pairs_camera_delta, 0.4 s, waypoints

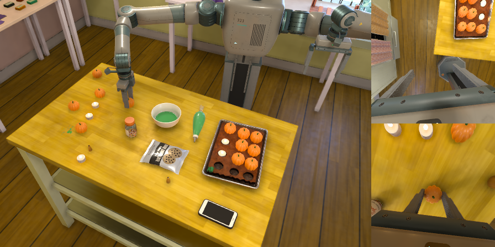R -307 -117 1594, -2 71 70, 20 -69 70, 57. L 600 -226 1308, -2 71 71, -98 -15 13, 128. Base. Camera 1075, 2 -71 -71

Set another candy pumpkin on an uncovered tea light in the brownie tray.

R: position x=+44 y=-26 z=-59 grip=-5 | L: position x=+0 y=+0 z=+0 | base forward=+0 left=+0 turn_left=+0.0
